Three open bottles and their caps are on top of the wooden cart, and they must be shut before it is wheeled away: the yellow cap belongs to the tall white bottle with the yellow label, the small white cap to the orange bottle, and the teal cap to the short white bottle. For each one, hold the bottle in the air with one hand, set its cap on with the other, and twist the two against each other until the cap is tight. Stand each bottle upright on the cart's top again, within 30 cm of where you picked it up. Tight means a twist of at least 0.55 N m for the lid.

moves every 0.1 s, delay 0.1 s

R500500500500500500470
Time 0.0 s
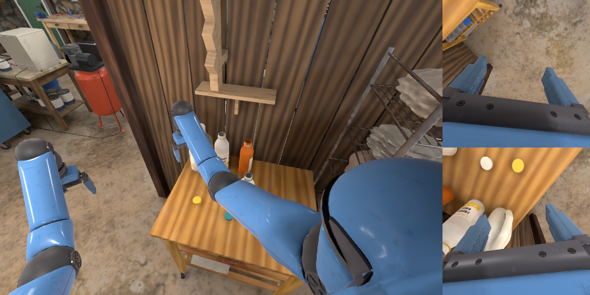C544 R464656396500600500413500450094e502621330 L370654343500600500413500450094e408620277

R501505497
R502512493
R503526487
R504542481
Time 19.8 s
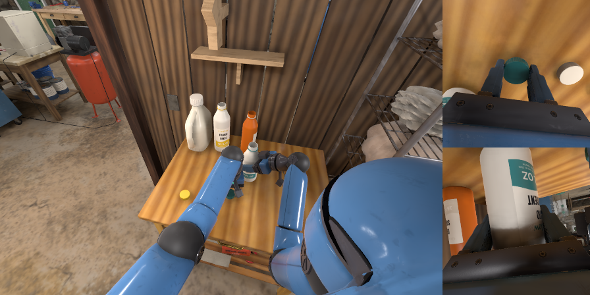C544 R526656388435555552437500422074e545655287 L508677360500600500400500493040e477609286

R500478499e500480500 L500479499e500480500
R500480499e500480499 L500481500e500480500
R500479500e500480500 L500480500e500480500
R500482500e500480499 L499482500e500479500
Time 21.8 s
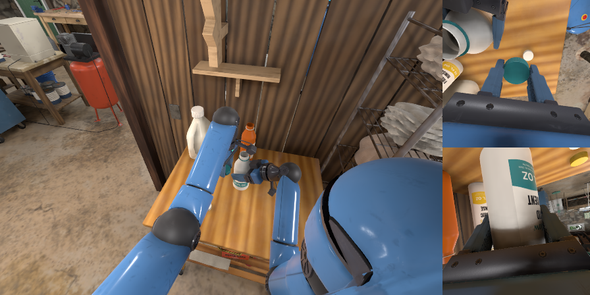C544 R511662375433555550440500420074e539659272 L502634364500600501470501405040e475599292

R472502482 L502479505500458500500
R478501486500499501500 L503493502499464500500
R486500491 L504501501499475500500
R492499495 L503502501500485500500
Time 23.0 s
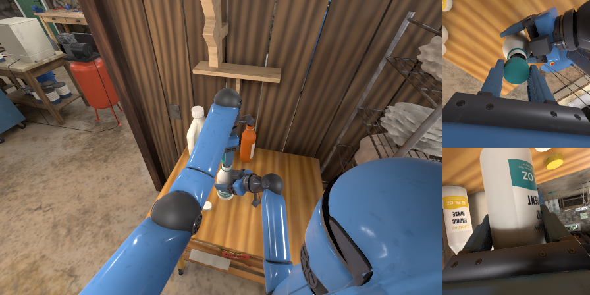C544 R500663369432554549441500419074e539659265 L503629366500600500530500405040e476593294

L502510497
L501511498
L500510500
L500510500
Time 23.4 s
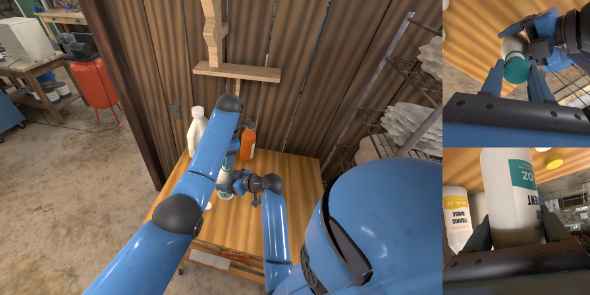C544 R500663369432554549441500419074e539659265 L504634365499600500530500405040e476595293

L500509499
L500506499
L500503499
hold
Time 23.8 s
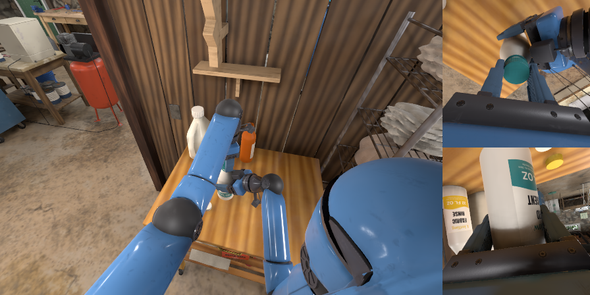C544 R500663369432554549441500419074e539659265 L504637366499600500530501405040e476597293

L499501499
hold
hold
L500501499499516500500
L500501499499533500500
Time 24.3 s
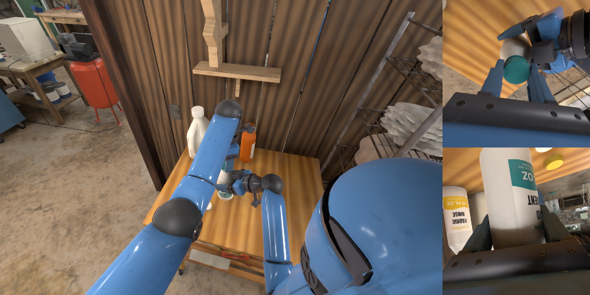C544 R500663369432554549441500419074e539659265 L504637366499600500520500402040e476597293

L500501499499544500500
L500501499499551500500
L500501498499554500500
L499501498499555500500
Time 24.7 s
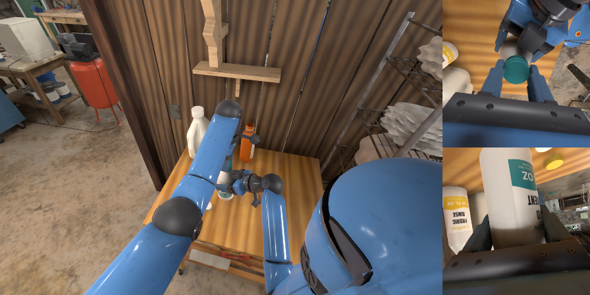C544 R500663369432554549441500419074e539659265 L504637366499600500449500414040e476597293

L499501498499555500500
L500501498499554501500
L500501498499554501500
L500501498499555501500
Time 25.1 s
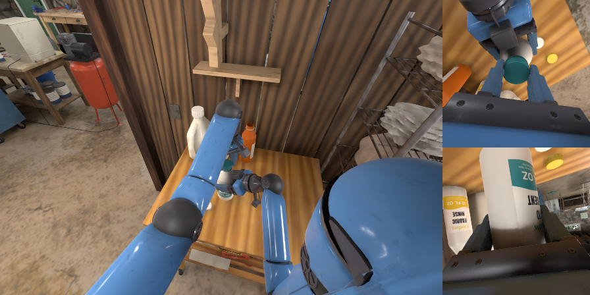C544 R500663369432554549441500419074e539659265 L504637366499600501400500490040e476597293

L499501499498555500500
L499501499498555501500
L499501498499554501500
L500501498499554501500
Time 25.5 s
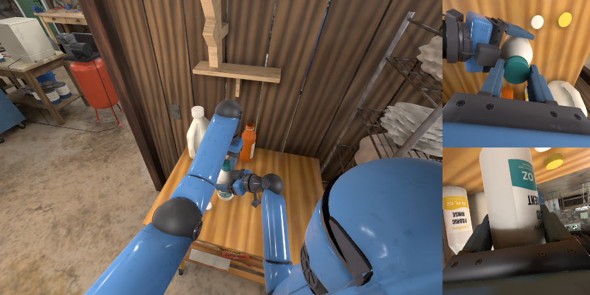C544 R500663369432554549441500419074e539659265 L504638366500600501420499560040e476597293

L500501498499554501500
L499501498499554501500
L499501498499554501500
L499501499499554501500
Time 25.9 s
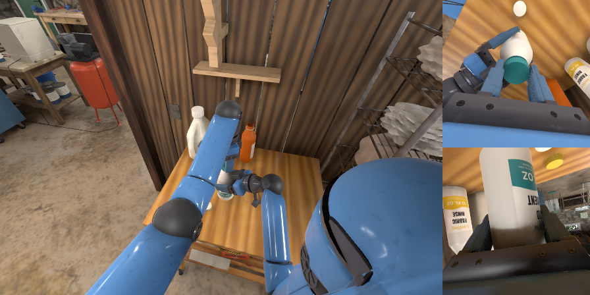C544 R500663369432554549441500419074e539659265 L504638366500600501490499600040e476597293

L499501499499554501500
L499501499499554501500
L499501498499553501500
L499501498499552501500
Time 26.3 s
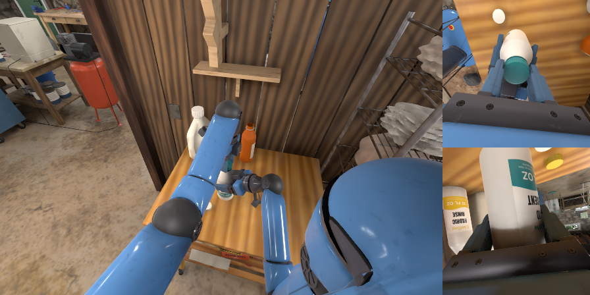C544 R500663369432554549441500419074e539659265 L504638366500600500567500574040e476597293

L499501498500545501500
L499501498500535501500
L499501499499525501500
L499501499499517501500
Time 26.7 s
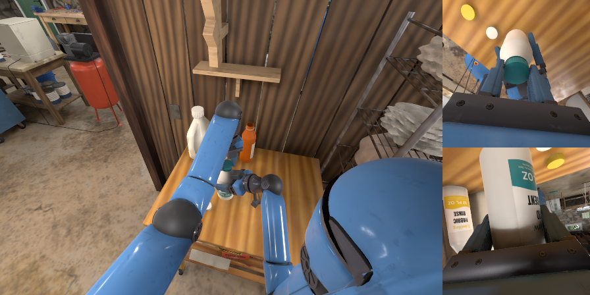C544 R500663369433554550440500420074e539659264 L504638366500600500596500529040e476597293

L499501499499510501500
L500501498
hold
hold
